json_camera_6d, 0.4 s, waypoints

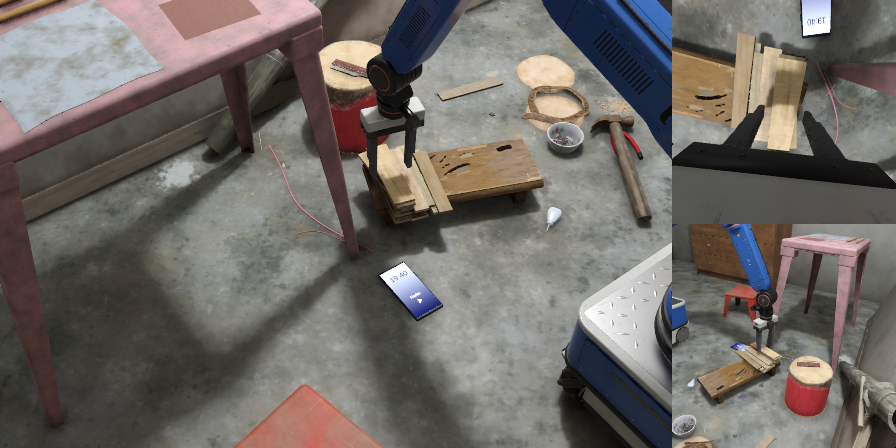R 122 -132 1969, 2 66 75, -95 25 -20, 72. Camera 1556, -1 -66 -75
{"arm": {"position": [0.122, -0.132, 1.969], "rotation": [0.316, 0.711, -0.629, -0.949, 0.249, -0.195], "gripper": 0.072}}

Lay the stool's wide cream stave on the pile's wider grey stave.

{"arm": {"position": [0.149, -0.177, 1.909], "rotation": [0.326, 0.708, -0.626, -0.945, 0.258, -0.201], "gripper": 0.072}}
